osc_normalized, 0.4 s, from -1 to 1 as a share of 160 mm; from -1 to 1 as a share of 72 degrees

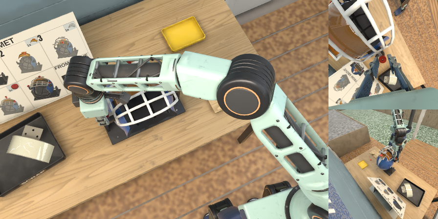R 458 451 1004, 0 0 -100, -99 16 0, 32. Base. Camera 115 367 1976, 30 -9 -95, -29 -96 0

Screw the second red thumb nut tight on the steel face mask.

[0.001, 0.002, 0.003, -0.003, -0.002, 0.714, 0.53, 0.000, 0.000, 0.000]
